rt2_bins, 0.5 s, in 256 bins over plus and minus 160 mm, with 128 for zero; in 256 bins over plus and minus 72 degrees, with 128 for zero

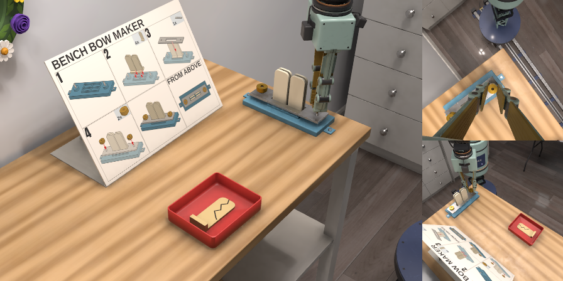R 526 -265 80, 0 0 -100, 44 90 0, 27. Base. Camera 1419 653 881, -43 -68 -60, -85 53 1

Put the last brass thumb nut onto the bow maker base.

0 128 128 126 128 128 128 226 128 128 128
